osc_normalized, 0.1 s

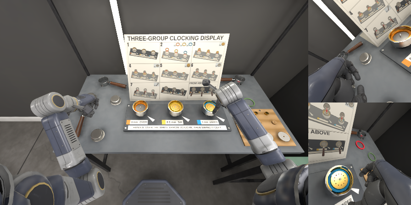R 491 -338 103, 0 1 -100, 63 -77 0, 44, tips 15 6 125, 15 87 126, 6 44 74, -10 41 66, -21 39 59. L 457 292 121, 1 0 -100, -98 19 -1, 4, tips 18 -33 106, 18 -61 108, 7 -43 74, -10 -40 66, -21 -39 60. Base. Head 0 53. Camera 107 0 659, 60 0 -80, 0 -100 0

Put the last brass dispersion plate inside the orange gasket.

[-0.029, -0.149, -0.001, 0.002, 0.002, -0.041, 0.06, 0.000, 0.000, 0.000, 0.000, 0.000, 0.000, 0.000, 0.000, 0.000, 0.000, 0.000, 0.000, 0.000, 0.000, 0.000, 0.000, 0.000, 0.000, 0.000, 0.000, 0.000, 0.90, 0.000, 0.000, 0.000, 0.000, 0.000, 0.000, 0.000, 0.000, 0.000, 0.000, 0.000, 0.000, 0.000, 0.000, 0.000, 0.000, 0.000, 0.000, 0.000, 0.000]
